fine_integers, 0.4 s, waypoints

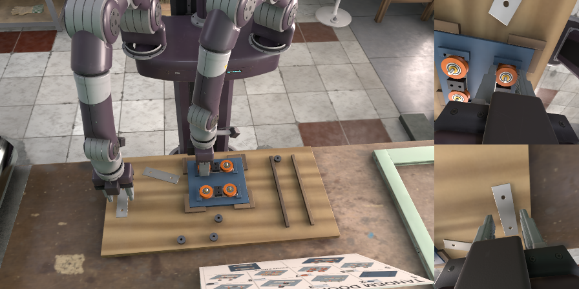R 436 -272 49, -1 0 -100, 1 -100 0, 46. L 354 -35 47, 0 0 -100, -100 0 0, 36. Base. Camera 938 -75 899, -61 8 -79, 10 100 3
43591,-27250,4892,-31385,-178,86,4567,35415,-3508,4657,-22218,22183,50,3573,0,0,0

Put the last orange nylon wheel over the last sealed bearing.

43539,-27333,3654,-31375,-246,21,4567,35386,-3492,4581,-22218,22195,60,5073,-4,-1,1
